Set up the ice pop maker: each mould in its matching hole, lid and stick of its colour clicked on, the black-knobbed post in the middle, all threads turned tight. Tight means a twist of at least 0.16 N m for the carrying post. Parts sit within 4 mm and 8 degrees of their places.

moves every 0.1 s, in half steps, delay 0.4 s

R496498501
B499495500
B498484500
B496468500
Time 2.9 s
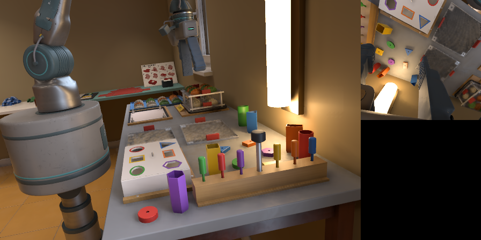C515 R503516455500600500468500595090e424401474

R499498494 B494454501
B492444501
R499498496 B491441501
B492444500
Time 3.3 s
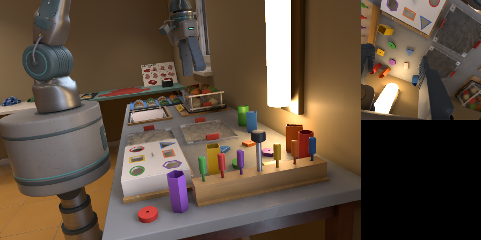C515 R503516452500600499468501595090e424401471

B493452500
B495464500
B497480500
hold
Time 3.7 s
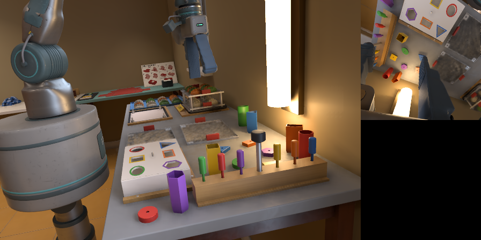C515 R507516428500600500468500595090e428401451

hold
hold
hold
hold
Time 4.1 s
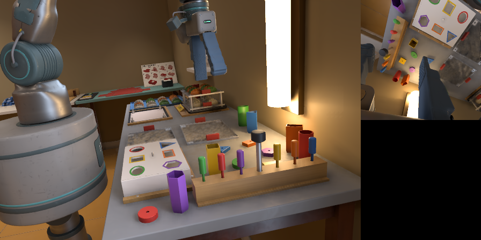C515 R510516416500600500468500595090e431401435

hold
hold
hold
hold
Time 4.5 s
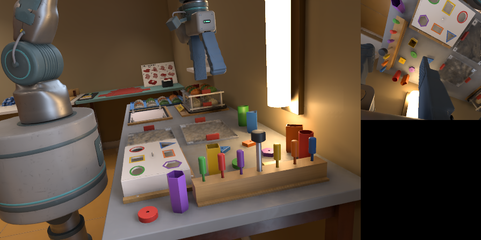C515 R510516416500600500468500595090e431401435

hold
R498496500e498510500
Re494516501
Re492520501
Re492520503
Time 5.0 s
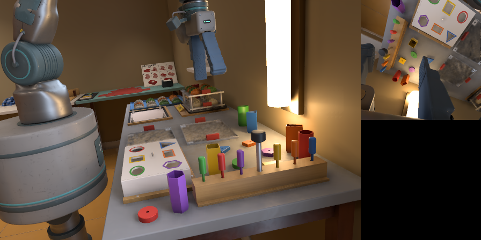C515 R510516416500600500468500595090e431401435

Re490526504
Re488530504
Re488532504
Re488534504
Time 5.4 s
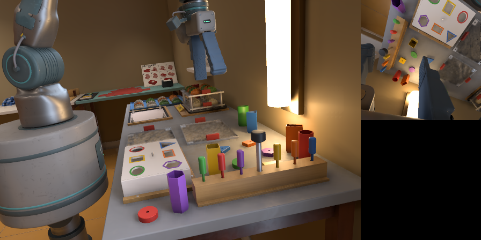C515 R510516416500600500468500595090e430403436

Re488536504
Re488538504
Re488538504
Re490540504
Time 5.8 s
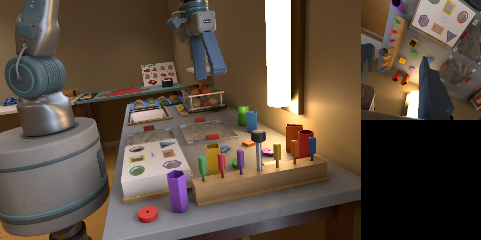C515 R510516416500600500468500595090e427409436

Re490540504
Re490540504
Re492540501
Re494540501
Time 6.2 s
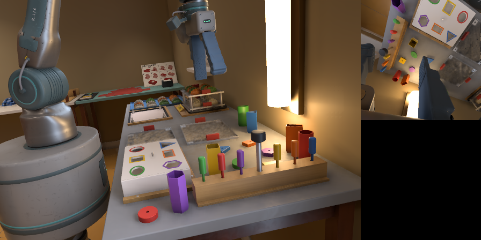C515 R510516416500600500468500595090e424416437

Re494540501
Re494542501
Re496544501
Re498540500
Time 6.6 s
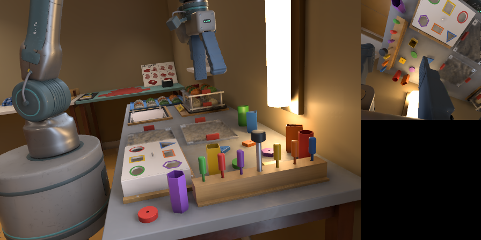C515 R510515416500600500468500595090e421424438

Re500532500
Re500522500
R498500502e502518500
Re502514500
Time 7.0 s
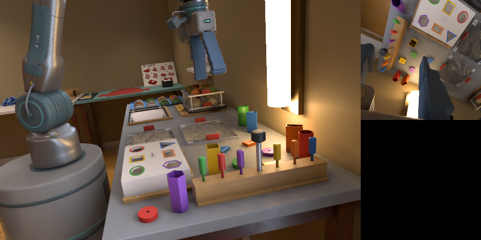C515 R510515416500600500468500595090e419432438

hold
hold
R496498501
hold
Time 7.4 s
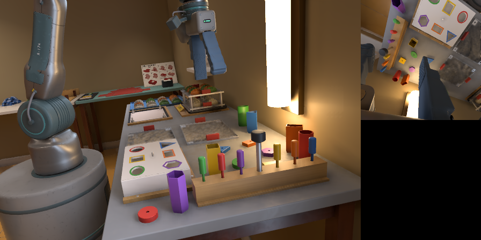C515 R510515416500600500468500595090e418437438

hold
R498514498500504500460
R499534496500510500460
R503562491500518500460
R504580489500524500460
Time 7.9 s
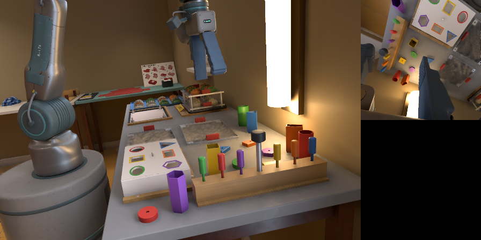C515 R510516416500600500468500595090e418438438

R504594485500528500500
R504598485500530498500
R502592488500526498500
R500580490500520498500
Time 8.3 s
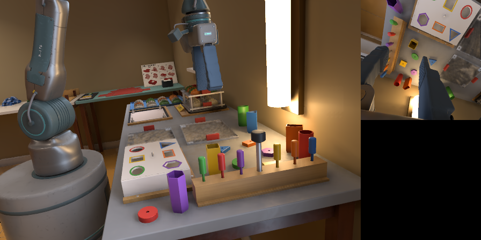C515 R510525415499600500477500597056e420439438

R499558494
R499540496
R498518500
hold
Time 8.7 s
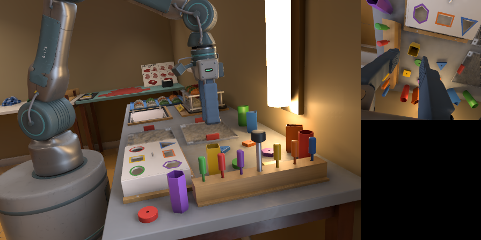C515 R512544412500600500495500600048e427442435

hold
hold
hold
hold
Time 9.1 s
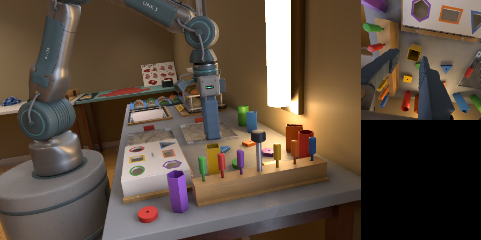C515 R512552411500600500498500600048e431444434

hold
R496496503
hold
R496496501
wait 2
R496508501
R496522501
R496536501
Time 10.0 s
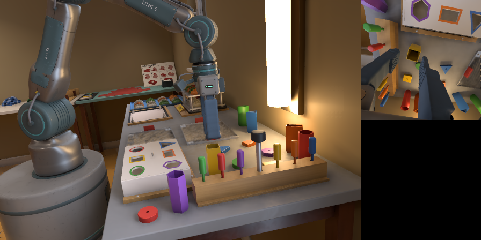C515 R512552411500600500498500600048e430443434

R496542501
R496540499
R496534499
R498524498
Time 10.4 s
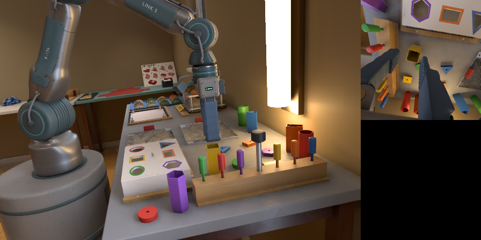C515 R512554411500600500498500600048e431444433

R498514498
R498506500
hold
hold
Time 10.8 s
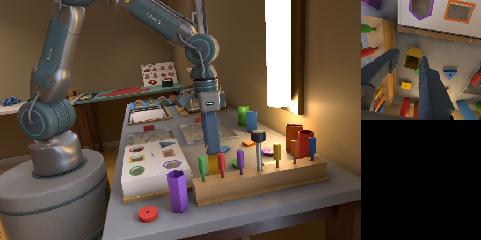C515 R511562411500600500498500600048e435446432

R498498500500502500480
hold
hold
hold
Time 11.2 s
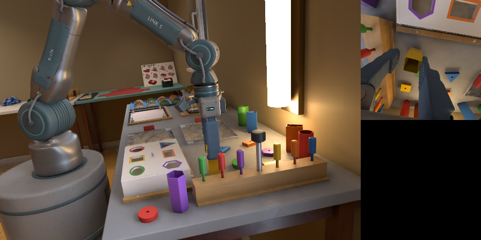C515 R511565411500600500498500600048e436447432

hold
hold
R498494500500500498494
R496480501
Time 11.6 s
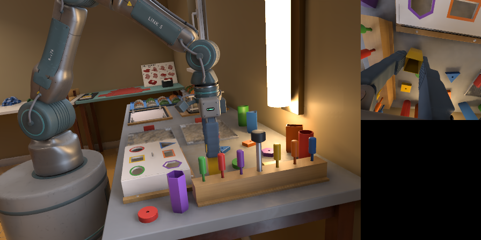C515 R511565410500600500499500600033e436447432

R494464503
R483442505
R467428507500498502500
R441428513500496502500
R422440518500494500500
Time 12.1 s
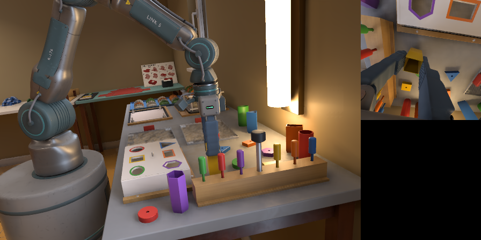C515 R511563410501600500499500600033e435446432

R406458521500492500500
R398472522500490502500
R396484522500490502500
R394490523500492502500
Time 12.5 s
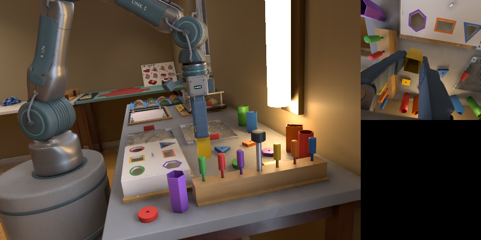C515 R503550412501600500497500600033e425441435

R394492523500492502500
R396494522500492502500
R404500521500492502500
R418506517500494502500
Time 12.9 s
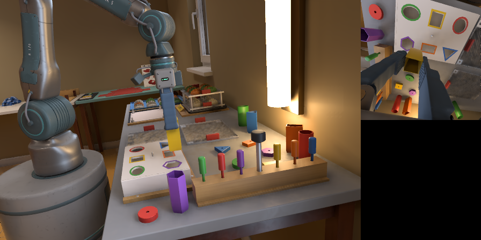C515 R483545416501600500491500600033e406435440

R441512511500496502500
R465516508
hold
R496504501
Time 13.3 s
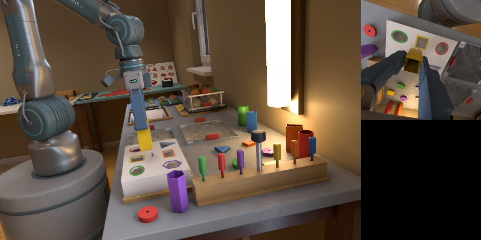C515 R463545421501600500485500599033e387433446

R498498500
hold
R498498500
R498510500
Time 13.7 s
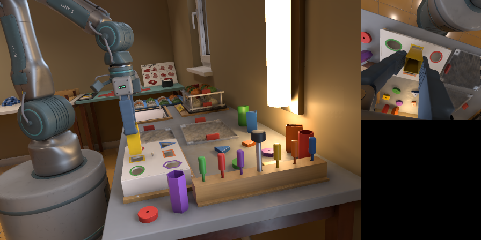C515 R457547422500600500484500599033e381433448

R498520500
R496526501502500502500
R498526500
R498528498
R498532500
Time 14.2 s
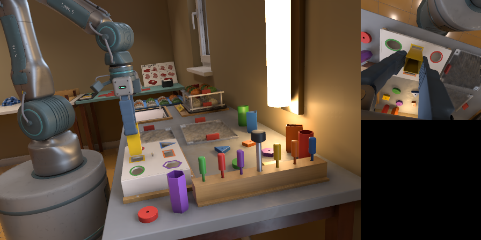C515 R457548422500600500484500599033e382433448

R496536501
R496538501
R498530500
R498520500
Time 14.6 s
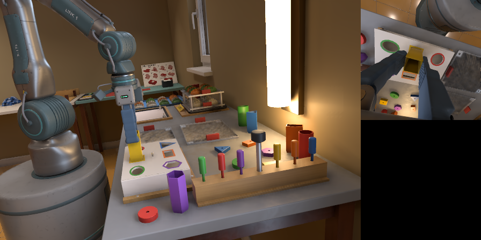C515 R457554422499600501484498599033e386433446

R498510500
hold
hold
R498498502500500500507
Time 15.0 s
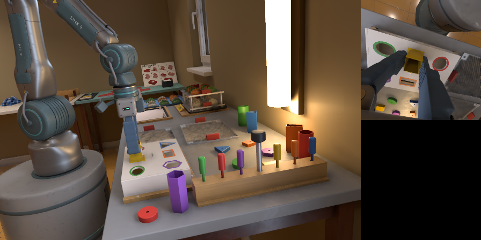C515 R457562422499600501484498599033e392433444

R498498502500498500510
hold
R498498500500500500500
hold
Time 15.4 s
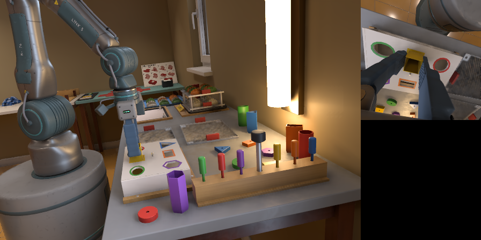C515 R457563422499600501484499599033e393433444

R496494501
R496482503
R499466506
R506442511
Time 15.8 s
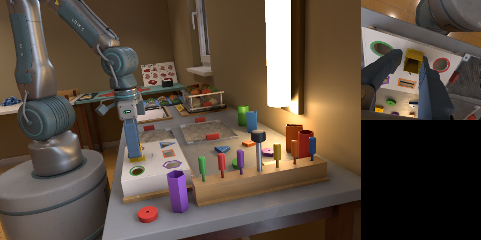C515 R457563422499600501484499599043e393433444

R517428520
R543438542
R569464564500502500500
R583486578
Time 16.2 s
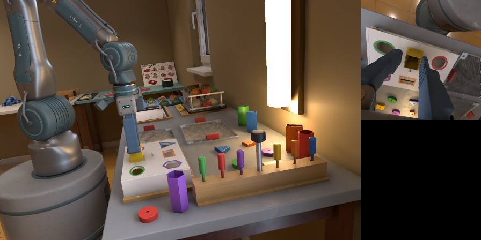C515 R457559423499600501484499599043e390433445

R585494580
R583498580502502500500
R583498580
R585498580502502498500
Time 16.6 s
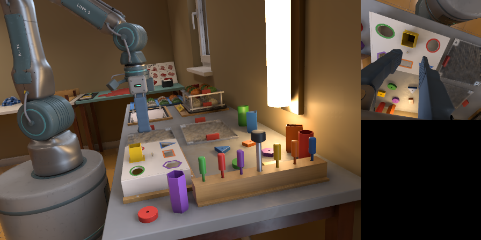C515 R467548432500600500485500599043e388433446

R585498580502502498500
R585500580
R586500582
R585500580502502498500
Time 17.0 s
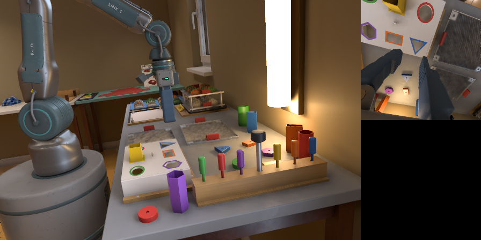C515 R485548448499600500486500599043e402434446

R583500580
R583500580
R583500580502502500500
R585500578
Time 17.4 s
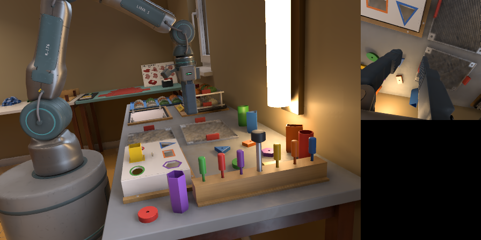C515 R503548464499600500486500599043e418438450

R585498578500502498500
R583498578500502498500
R583498578
R583500578502502498500
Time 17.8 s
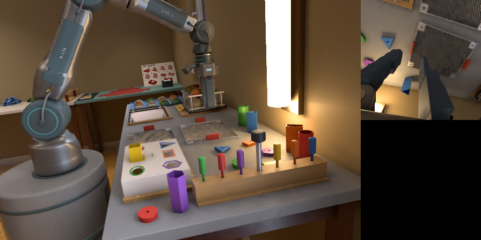C515 R520548480499600500488500599043e434445457

R583502576502502498500
R578504573
R569508564502502498500
R550514547
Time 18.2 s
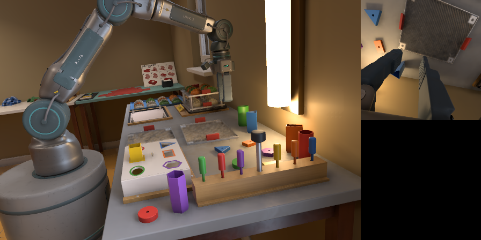C515 R538547496499600499489501599043e449457466

R529518528
R512512510
hold
hold
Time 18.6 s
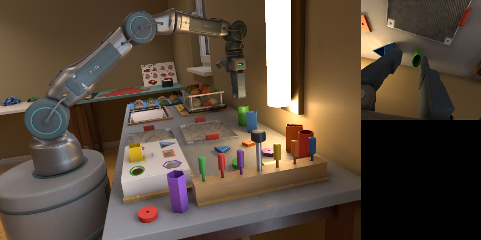C515 R553549510500600500491500600043e463474475

R498498498500500500500
R498498498
hold
hold
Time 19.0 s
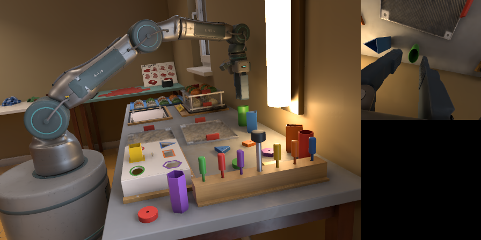C515 R556551513500600500491500600043e467481478

hold
hold
R497498496
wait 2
R498496498
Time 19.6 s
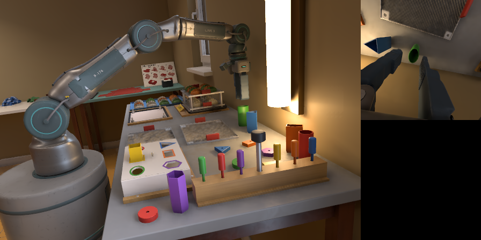C515 R556551513500600500491500600043e467481478

hold
R498504498
R497516496
R499530496500502500500
R499540494
R499544496
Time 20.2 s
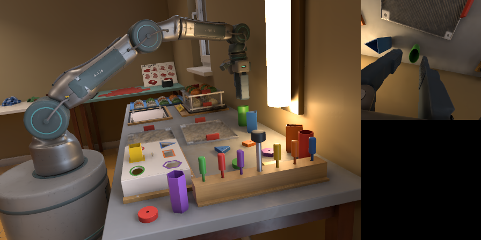C515 R556551513500600500491500600043e467481478

R497540496
R497530496
R497520496
R497512496
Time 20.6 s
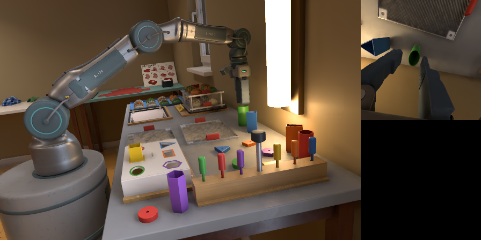C515 R556557512500600500492500600043e468482478

hold
hold
R498496498500500498480
hold
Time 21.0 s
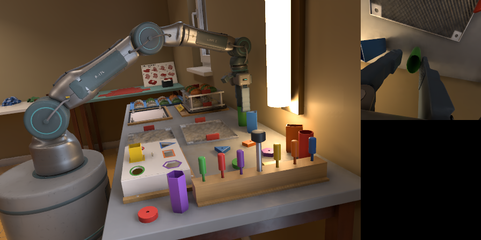C515 R556564512500600500492500600043e469483478

hold
hold
hold
hold
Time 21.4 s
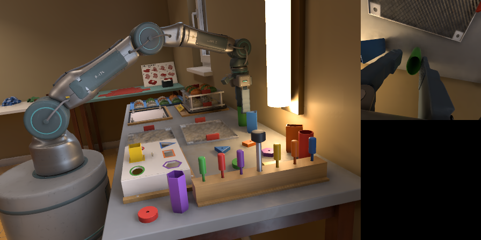C515 R556565511500600500492500600043e469483478

R498496498500500500494
R497480496
R493462491500502500500
R482450473500504500500
R469452454500510500500
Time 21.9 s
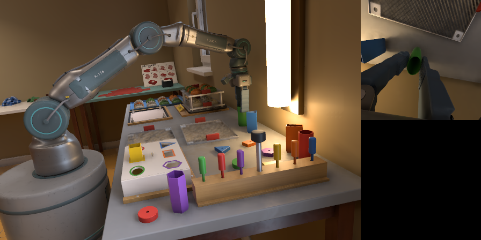C515 R556565511501600500492500600028e468483478

R460458437500522500500
R453470430500532502500
R447480419500538502500
R441484410500538500500
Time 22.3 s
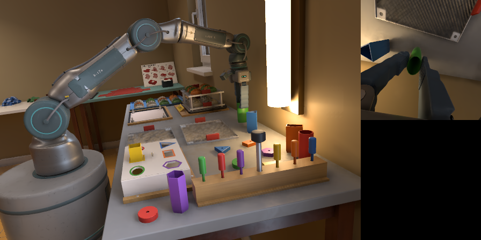C515 R555559509501600500493501600028e466479476

R436484403500538500500
R434486403498536500500
R432488403498536502500
R433488405498536502500
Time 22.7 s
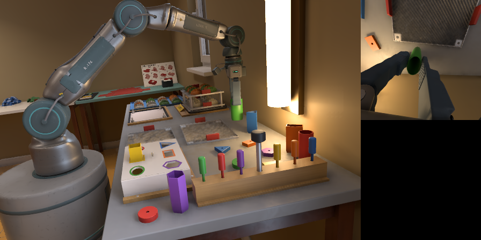C515 R546553495500600500513500599028e458465468

R431488406498536502500
R429488408498534500500
R427488410498534500500
R425488410498534500500
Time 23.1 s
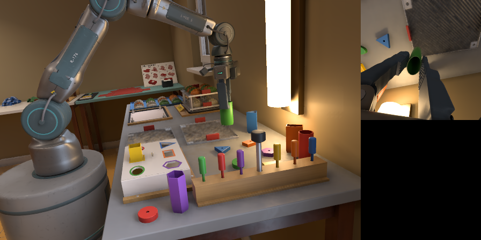C515 R533551476501600500538499592028e446452458

R424488413498534502500
R422488413500532502500
R422488415500532502500
R422490415498532500500
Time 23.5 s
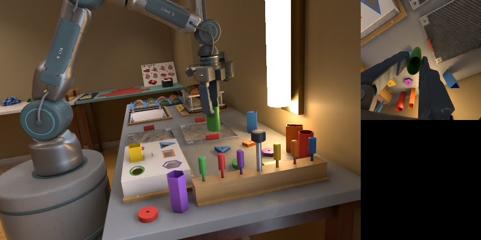C515 R519549457501600500560499580028e433444450

R420490417498532500500
R418490418498530502500
R418488418498530502500
R418490418498530502500
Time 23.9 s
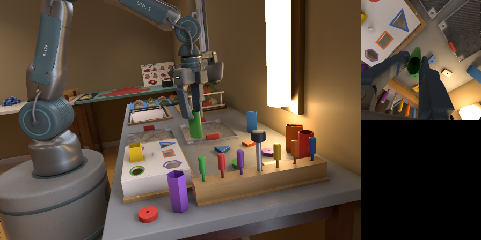C515 R503547439500600501577499564028e420438444

R418490418498532500500
R421492419498534502500
R428496426496532503500
R438504437496526503500
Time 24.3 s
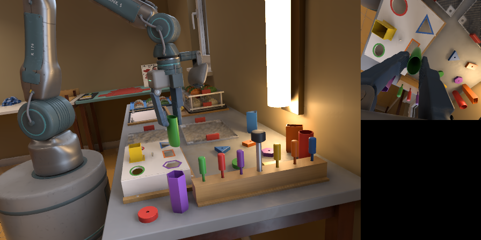C515 R487546422500600501589499545028e407435441

R454512454498514500500
R471516470
R486512486
hold
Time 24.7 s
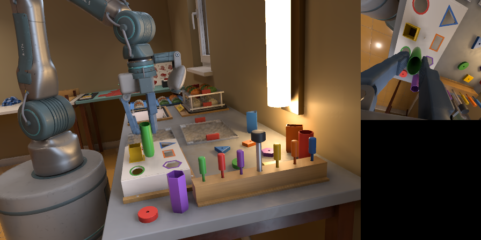C515 R471545406500600501597500523028e397433441

hold
hold
hold
hold
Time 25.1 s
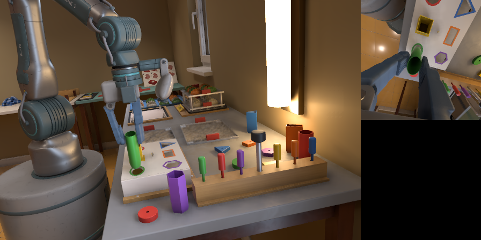C515 R465548399500600500599500517028e396433440

R499498504
hold
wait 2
R496508503498502500500
R496518503498502498500
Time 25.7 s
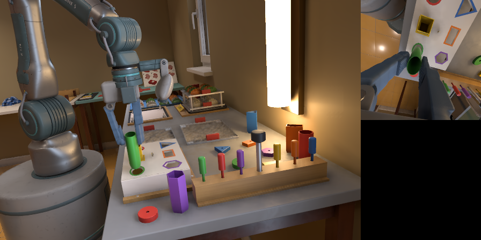C515 R465548399500600500599500517028e396433440

R499524504
R498522502
R498526500
R496532501
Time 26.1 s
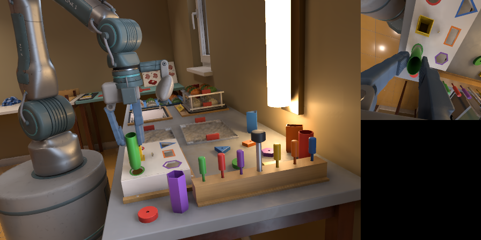C515 R465550399500600499599500516028e396433440

R496536503
R498534502
R498526500
R498520500
